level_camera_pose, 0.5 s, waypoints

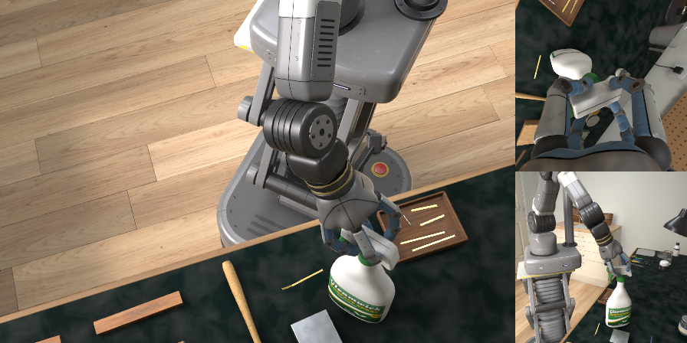R 112 898 364, 41 87 -27, 12 -35 -93, 36, tips 0 -24 124, 25 0 123, 0 25 123, -25 0 123. Camera 1155, -4 88 47, 100 5 0
R528724341541587473512465407036t500500500i500500500m500500500r500500500

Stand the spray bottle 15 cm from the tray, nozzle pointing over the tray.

R528723341542587473512465407016t500526486i466500479m500465479r534500479
